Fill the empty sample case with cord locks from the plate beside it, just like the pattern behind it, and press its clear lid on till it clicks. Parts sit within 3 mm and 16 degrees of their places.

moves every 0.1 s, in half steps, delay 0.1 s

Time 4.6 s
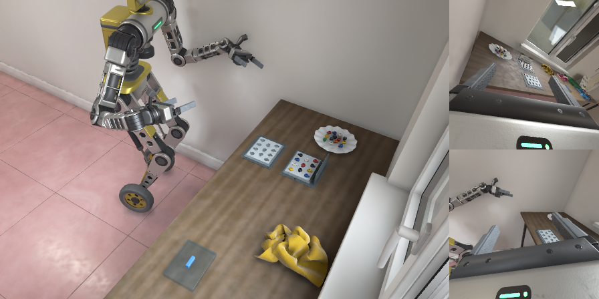C542 R469705540573507568566465434110e385733549 L543722643561507421428463441110e448748708

hold
R500494500 L500496500
R500482500e500482500 L500482500e500482500
R500466500e500464500 L500466500e500464500
R500454500e500456500 L500454500e502456499
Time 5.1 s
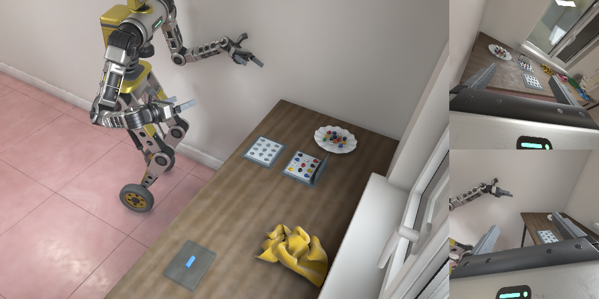C542 R470702540573507568566465434110e385732549 L543719643561507421428463441110e448747708

R500448500e502456496 L500448500e504458500
R500452500e501458497 L500452500e504458500
R500460500e500460500 L500460500e500460500
R500462500e500460500 L500462500e500460500
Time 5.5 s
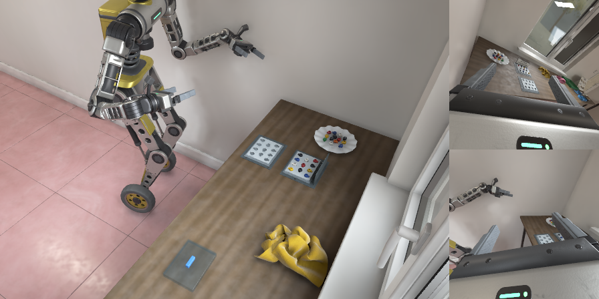C542 R469691540573507568566465434110e385722548 L543708643561507421428463441110e449737708

R500462500e500460500 L500462500e500460500
R500466500e499462503 L500466500e498460501
R500478500e499468506 L500476500e494464502
R500492500
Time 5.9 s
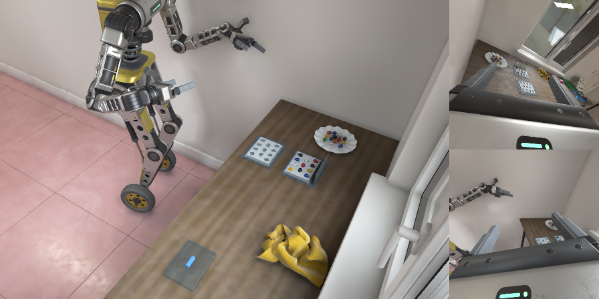C542 R469683540573507568566465434110e385713549 L543700643561507421428463441110e448729708

hold
hold
hold
hold
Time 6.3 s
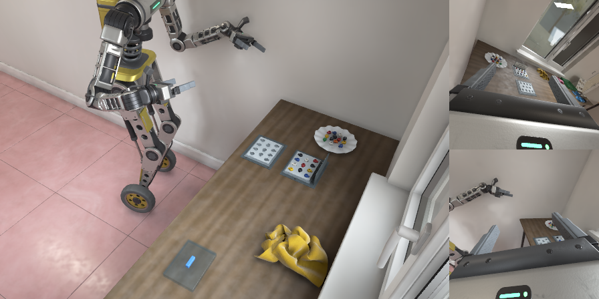C542 R469683540573507568566465434110e385711549 L543700643561507421428463441110e448726708

B500500499
B500500495
B500500488
B500500479
R499500498 B500500471
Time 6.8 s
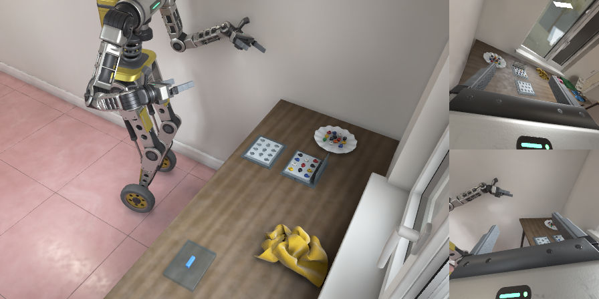C542 R468683539574507567565465432110e383711549 L543700640559507420427463443110e449726707

B500500464
L499500498 B499500457
B499500451
R497500499 B500500445
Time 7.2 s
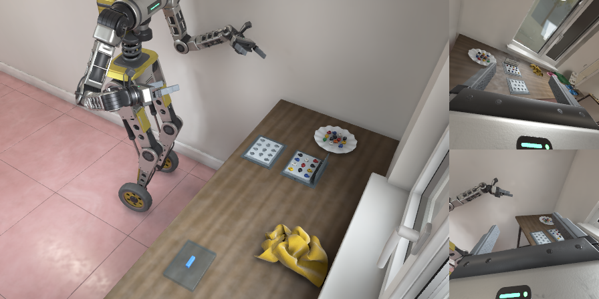C542 R455683533581507559557465426110e372711552 L541700625550507414421463451110e454726702

B500500439
R500500500 B499500433
L499498498 B499500429
B500500426
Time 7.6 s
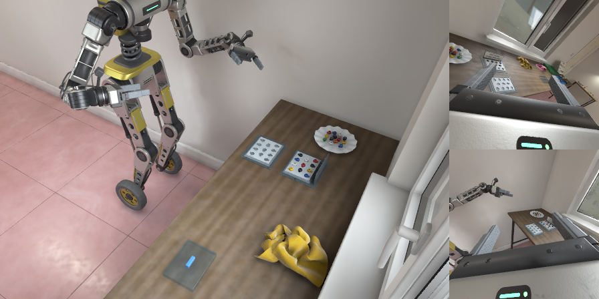C542 R432683525590507543543465417110e354711560 L533700601534507406413463466110e463726692

R500500500 B500500423
B499500420
B499500418
B499500418
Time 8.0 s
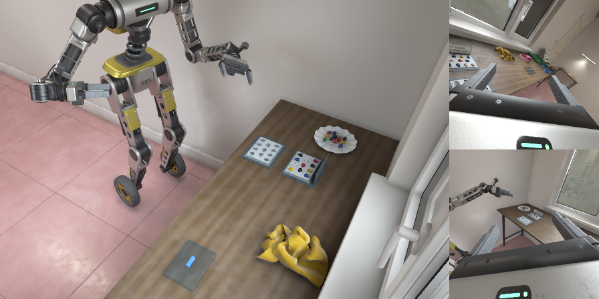C542 R402683522598507521522465409110e334711574 L518700572511507401408463487110e471726677

B499500418
B500500418
B500500420
B499500422
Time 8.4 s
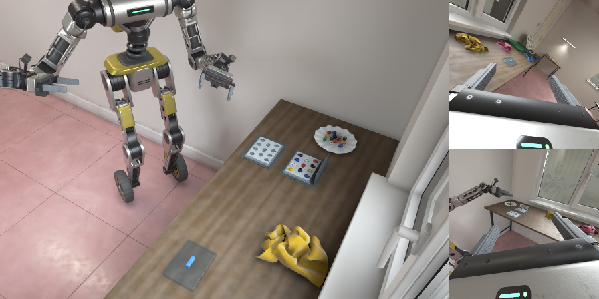C542 R369683527600507496498465406110e317711594 L494699546486507401408463511110e475726660

B499500425
B499500429
B500500434
B500500439
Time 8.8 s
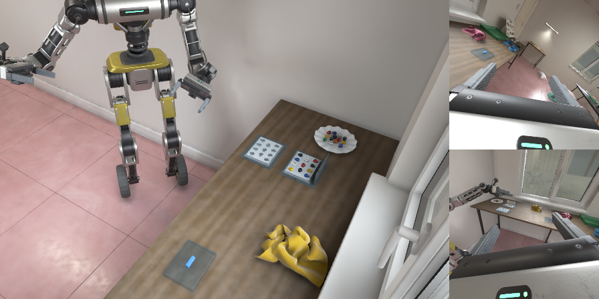C542 R341683539596507473477465409110e306711616 L467700528463507407413463532110e475726643

B500500444
L501500502 B499500450
R502500499 B499500457
B500500464
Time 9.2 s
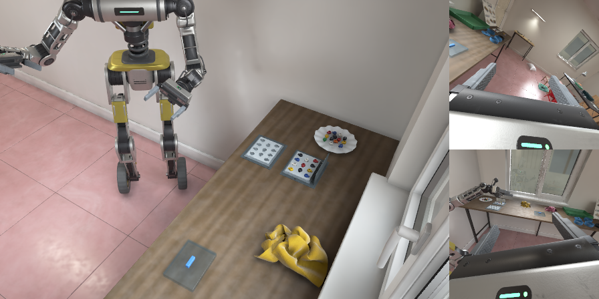C542 R323683551590507457461465415110e301711634 L445700519448507415419463546110e472726631

B500500471
L502502499 B500500479
L503500501 B500500487
R502498499 B500500494
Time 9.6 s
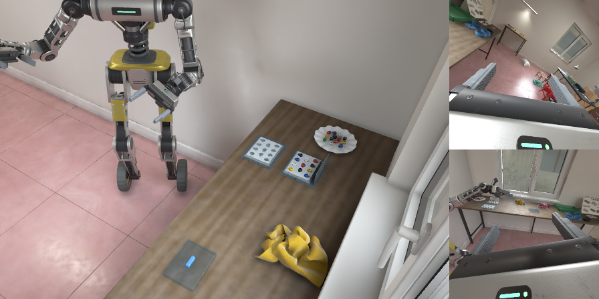C542 R314683559585507449454465419110e300711643 L432700516440507420424463554110e470726625

B503500501
R502500499 B511500508
B520501514
B528501520
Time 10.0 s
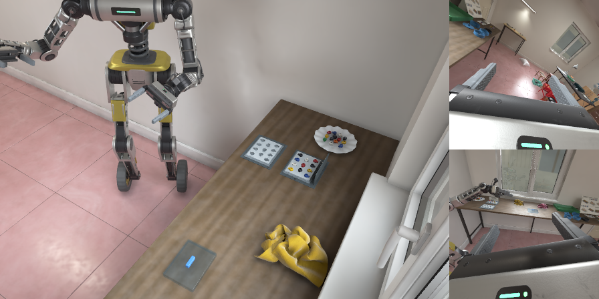C542 R314683558585507448454465419110e300711641 L433699515440507420424463554110e470726623

B535501525
L502500499 B543501530
R501500497 B549501535
L503502498 B555502539
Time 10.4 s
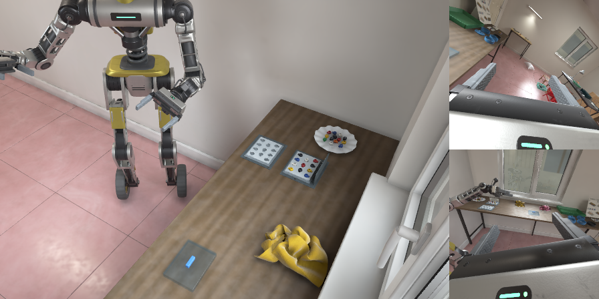C542 R322683536589507455460465416110e302711619 L444699502446507416420463548110e473726613

B559502543
R502500499 B563503546
B566503548
B569503549
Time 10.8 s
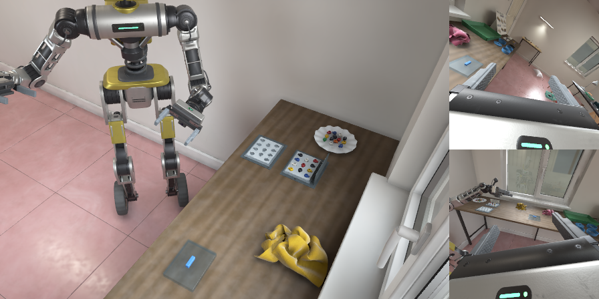C542 R340683501594507467471465411110e309711580 L465699483458507410415463537110e480726597

B570503549
B569503549
B568503549
B566503548
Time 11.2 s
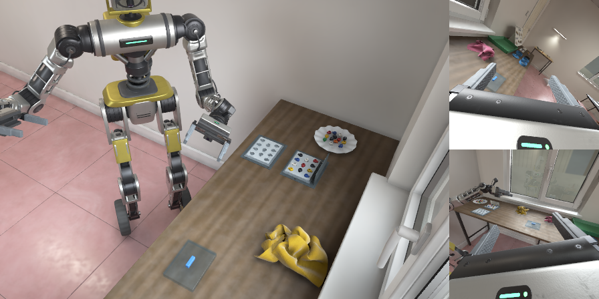C542 R367683462598507482485465408110e324711536 L493700464471507404410463524110e490726579

B563503545
B559503542
B554502539
B548501535
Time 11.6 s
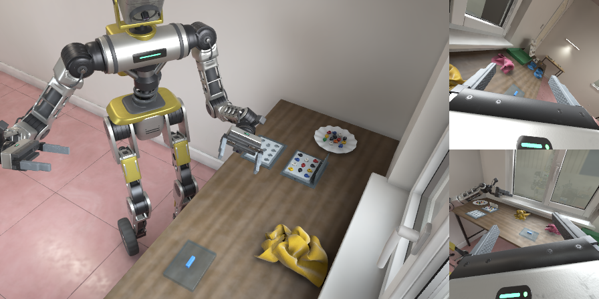C542 R396683431600507495498465406110e343711498 L521700450485507401408463511110e502726564

R498500501 B542501530
B535501525
B527501519
B519500514
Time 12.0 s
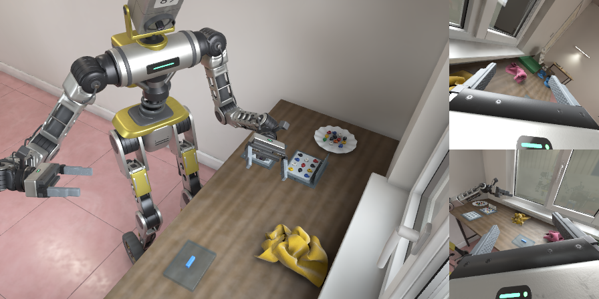C542 R418683412600507505507465407110e359711474 L541700443495507400407463502110e511726555

R497500502 L496498500 B511500508
hold
hold
R498498501
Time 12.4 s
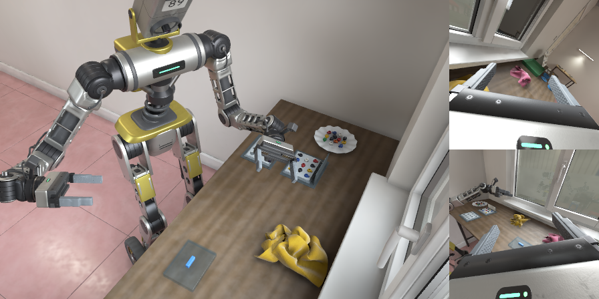C542 R425683407599507508510465407110e365711468 L546700441497507400407463500110e514726552

hold
hold
hold
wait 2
L505504504498500501500
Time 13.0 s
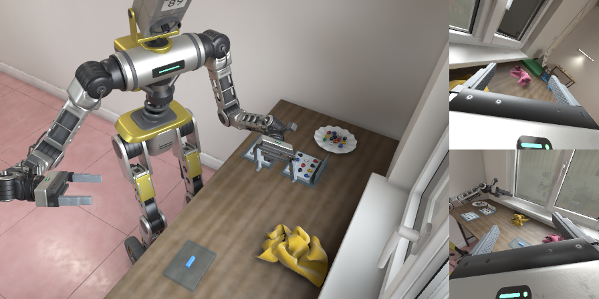C542 R425683408599507508509465407110e364711468 L546700441497507400407463500110e513726552

L510508508497498502500
L516514514495498503500e508500523
L524518518495496503500e513498532
L532524524493494504500e514496536
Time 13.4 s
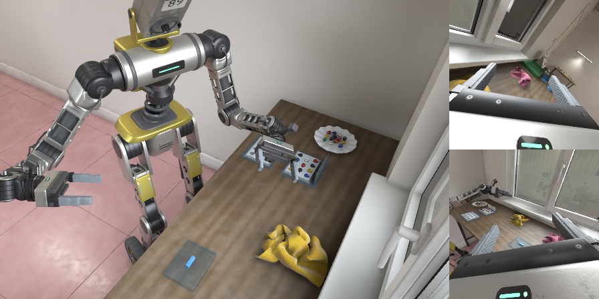C542 R425683408599507508509465407110e364711468 L548701443498505400408462500110e514726555

L541528531493492507500e514496543
L554534539494486509500e517492549
L566538548494482509500e519490555
L579544556494476509500e518486557
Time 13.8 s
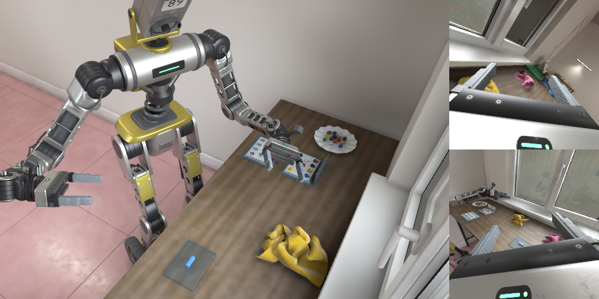C542 R425683408599507508509465407110e364711468 L557707450505500400410457495110e517725564

L593550566498470511500e520482561
L604558580502466511500e522476564
L613564594505460511500e522472564
L620570608510456512500e524468563
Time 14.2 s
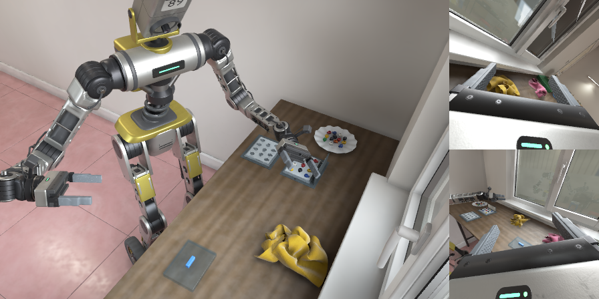C542 R425683408599507508509465407110e364711468 L577718465526499403416451478110e522721577

L621574622516452511500e526462562
L620576635523450509500
L616576647528448510500
L607572655529450512500e528452551
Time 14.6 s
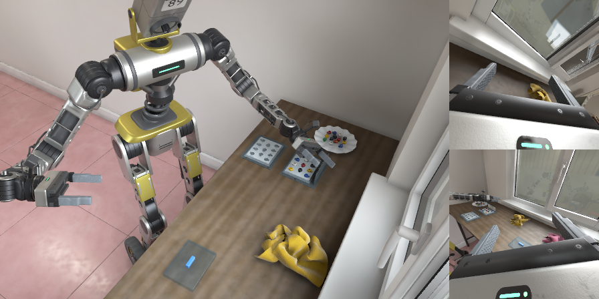C542 R425683408599507508509465407110e364711468 L603734491558513419434449445110e527714591

L594566661533452514500e525452543
L579560663537454514500e525452539
L564550659537456514500e526452533
L551540650535460513500e525454527
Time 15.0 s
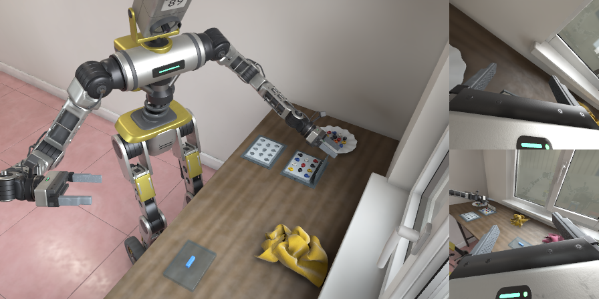C542 R425683408599507508509465407110e364711468 L624749527579536451464463414110e532703601

L539530639533464514500e523458521
L528522625531470515500e520462516
L519516607528474513500e518466512
L511512588522478512500e515472509
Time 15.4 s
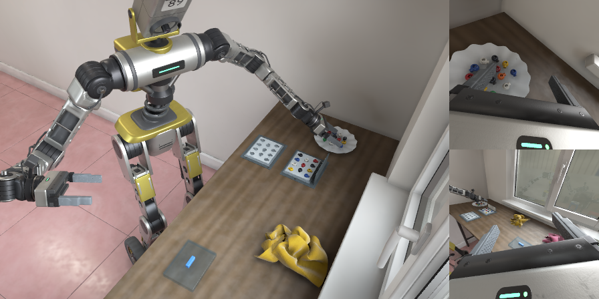C542 R425683408599507508509465407110e364711468 L633756557583554485492484402110e537694606

L507508569518482510500e513478506
L505502552514488507500e509482503
L501502531509492506500e506490501
L500500514
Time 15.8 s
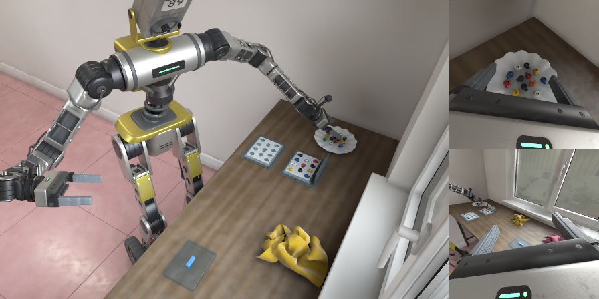C542 R425683408599507508509465407110e364711468 L635758574580560504506498400110e540689607

hold
hold
hold
L499508498500500500460
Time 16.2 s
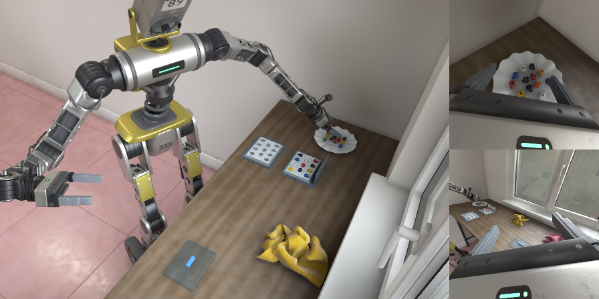C542 R425683408599507508509465407110e364711468 L635758575579561506508500400110e540688608

L499516498500500500460
L500518500500500500460
L502512499500500500460
L500508500500500500460
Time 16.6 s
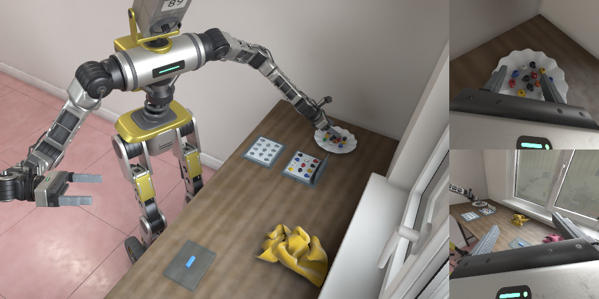C542 R425683408599507508509465407110e364711468 L635761575579561506508500400054e540690607

L500504500500500500485
L500502500
hold
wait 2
L513500501
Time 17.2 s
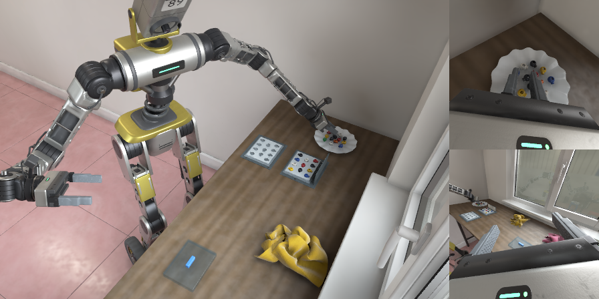C542 R425683408599507508509465407110e364711468 L635762575579562506508500400024e540691606

L528502503500498500500
L539508506500494500500
L541516505500492500500
L525520503
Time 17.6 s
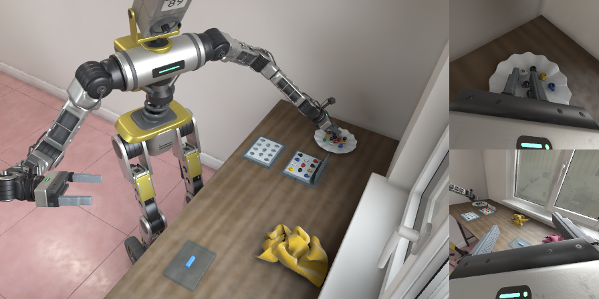C542 R425683408599507508509465407110e364711468 L640762576579561508510500401024e542692602

L510518501
L501514502
L500506500
hold
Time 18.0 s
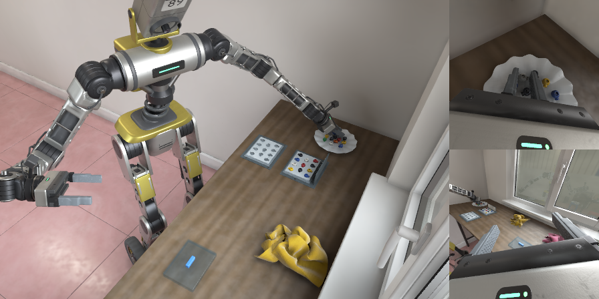C542 R425683408599507508509465407110e364711468 L644766576578562510512500401024e544696597

hold
L500500500500500500493
hold
hold
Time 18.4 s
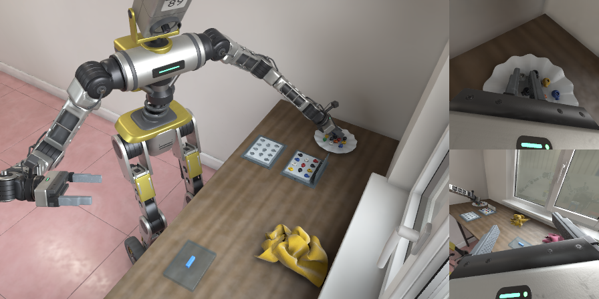C542 R425683408599507508509465407110e364711468 L644766576578561510512500401019e544696597

L500500500500500500496
hold
hold
L500484500
L499466498500502500500
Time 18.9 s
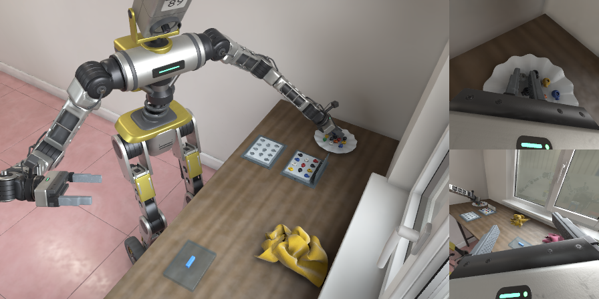C542 R425683408599507508509465407110e364711468 L643766576578562510512500401019e544696597

L488450493500514500500
L476446485500528500500
L458458472500536500500e489440553
L446476461500536500500e478460543
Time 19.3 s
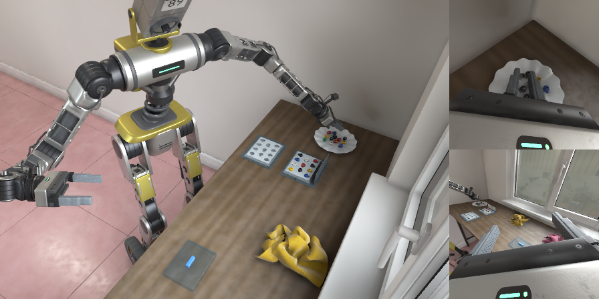C542 R425683408599507508509465407110e364711468 L640755574579561498498500400019e544685605

L442488461500536500500e475476535
L443494463500536500500
L444498465500538500500
L447498465500538500500
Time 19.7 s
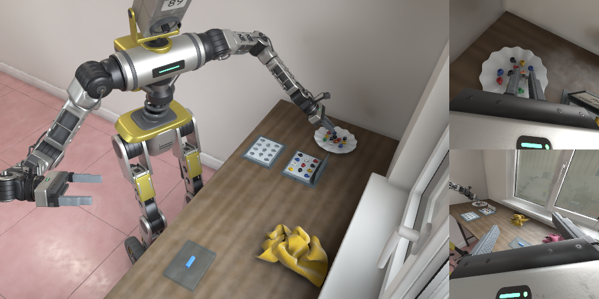C542 R425683408599507508509465407110e364711468 L627753565576561477471500404019e539679614

L448500467500536500500
L448500467500536500500
L447500470498536501500
L448502471498536501500
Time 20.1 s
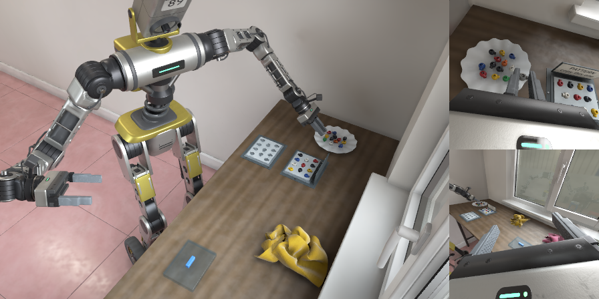C542 R425683408599507508509465407110e364711468 L615753558566561457445500416019e535676618

L448502474500536500500
L446500475500538500500
L444500476500538500500
L445500478500536500500
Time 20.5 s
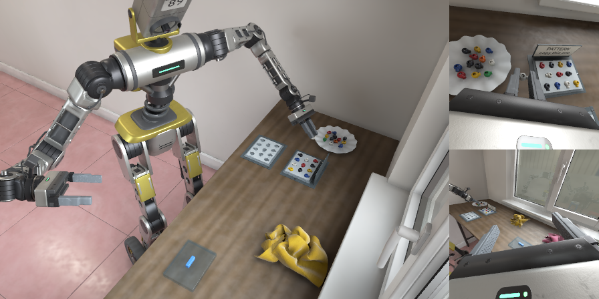C542 R425683408599507508509465407110e364711468 L604753552552561440424500435019e533673620

L446500482500536500500e488498508
L444500484500536500500e485504507
L442502487500536500500e485506507
L442500487500536500500e485504507
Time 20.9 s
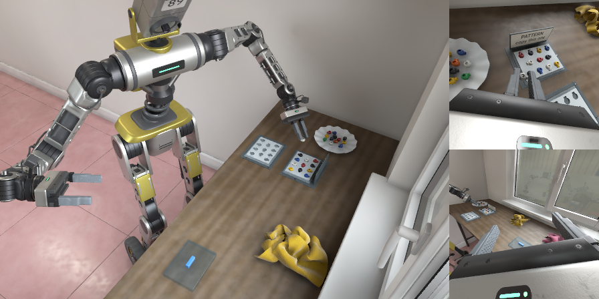C542 R425683408599507508509465407110e364711468 L591753548534561429409500458019e530672622

L441500490501538502500e489504505
L441500493501536502500e491504504
L440500496498536501500e491504504
L440500498498536501500e492504503
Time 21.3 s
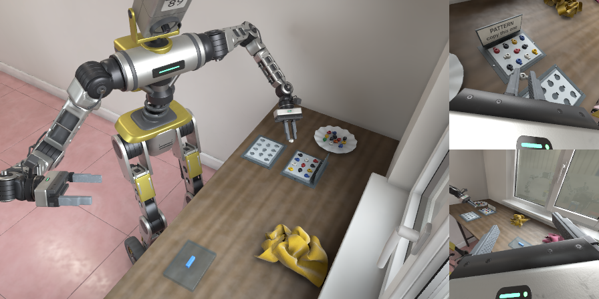C542 R425683408599507508509465407110e364711468 L578753546512562423401500484019e527673623

L438500500500538500500e492504503
L437500498500538500500e488508503
L435502499500536500500e487514501
L433504500500536500500e482518502
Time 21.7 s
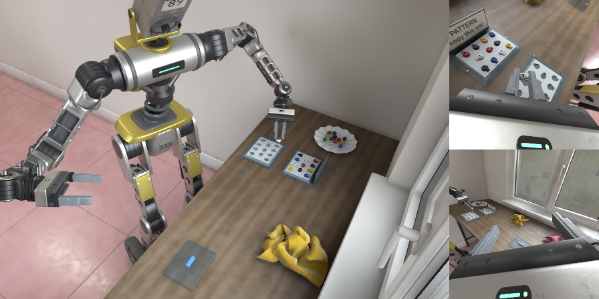C542 R425683408599507508509465407110e364711468 L564753546490562422401500512019e525674624

L432508501500536500500e479524501
L432512501500536500500e477530498
L435518502500534500500e477538494
L443522501501530502500e480538491
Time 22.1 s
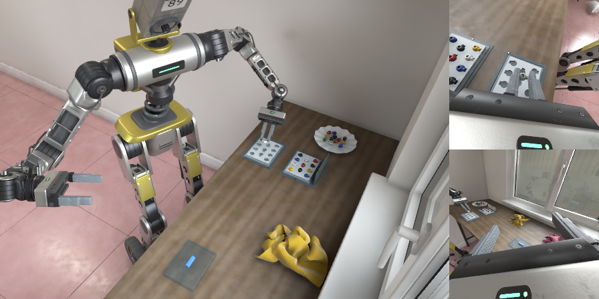C542 R425683408599507508509465407110e364711468 L549755546470562427408501539019e520679624

L461524502501522502500e486534490
L478522502500512500500e492524491
L488514500500506500500
L497506499
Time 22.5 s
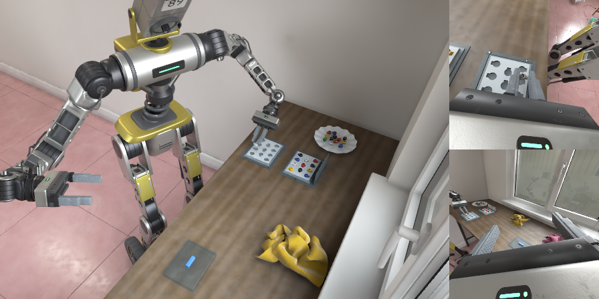C542 R425683408599507508509465407110e364711468 L542760546460562432414500551019e517687622

hold
L500500500
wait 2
L503512501500498500500
L506524501
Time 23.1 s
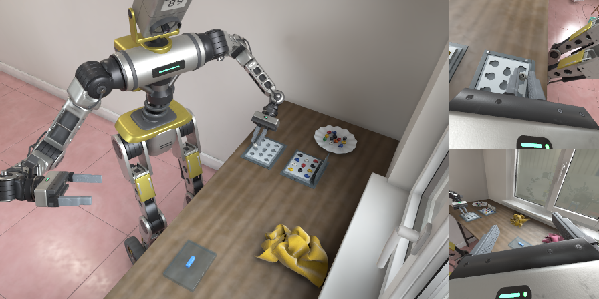C542 R425683408599507508509465407110e364711468 L542760546459562433415500552019e517687622

L506526501
L503522501
L500514500
L500506500500500500510
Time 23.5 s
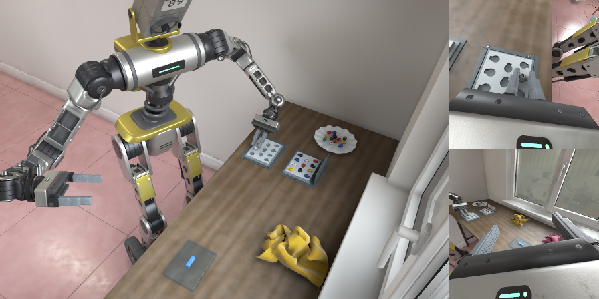C542 R425683408599507508509465407110e364711468 L542765547460562432414500551019e518690620

L500502500500500500506
L500500500
hold
hold
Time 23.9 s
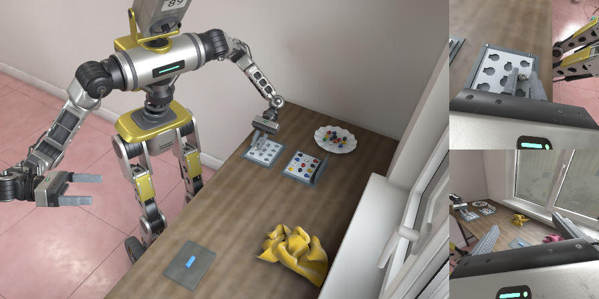C542 R425683408599507508509465407110e364711468 L542766546460562432414500551025e518691619

hold
L500482500500498500500
L506464501500496500500
L531450508500484500500
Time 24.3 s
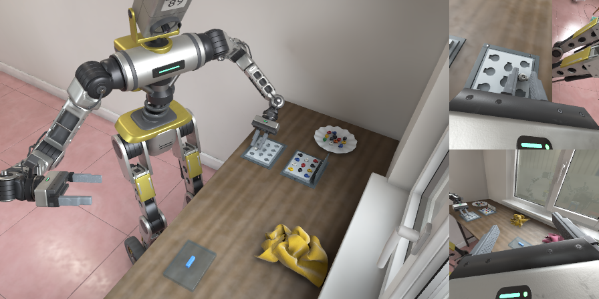C542 R425683408599507508509465407110e364711468 L543765546460562432414500551025e517690620

L560444516500472500496e468496513
L580460525500464500500e458528498
L592482529500462500500e478532488
L594496528500462500500e501520487
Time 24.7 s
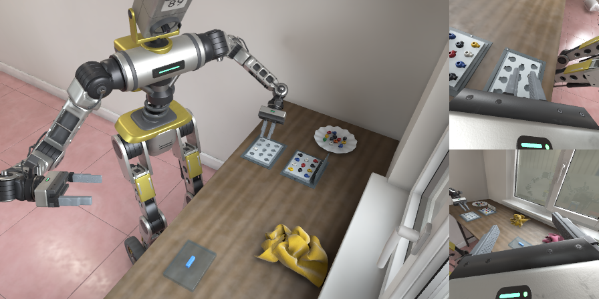C542 R425683408599507508509465407110e364711468 L554754550473562426406500534021e512689622

L593500526500462500500e511510491
L590500525499462498500
L588498526499462498500
L588500526500462500500
